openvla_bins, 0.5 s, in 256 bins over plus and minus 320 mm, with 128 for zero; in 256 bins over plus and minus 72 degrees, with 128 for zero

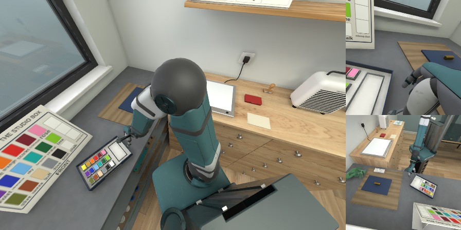R -273 149 689, -29 76 57, -49 -64 60, 38, tips 15 10 124, 15 83 125, 6 43 74. Base. Camera 710, 0 -59 -81

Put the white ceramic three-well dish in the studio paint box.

151 87 158 132 144 146 101 128 128 128 128 128 128 128 128 128 128 128 128
